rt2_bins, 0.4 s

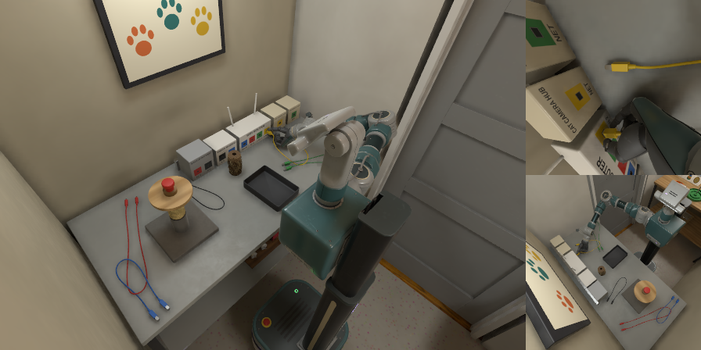R 617 -382 45, 92 39 -4, 2 -15 -99, 10, tips 15 29 124, 15 64 125, 6 43 70, -10 40 64, -22 40 57. Base. Camera -169 475 961, 48 -49 -73, -70 -71 2

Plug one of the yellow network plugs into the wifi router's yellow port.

0 115 128 128 128 128 128 231 128 129 128 129 127 128 128 129 130 128 128 131 128 128 128 128 128 128
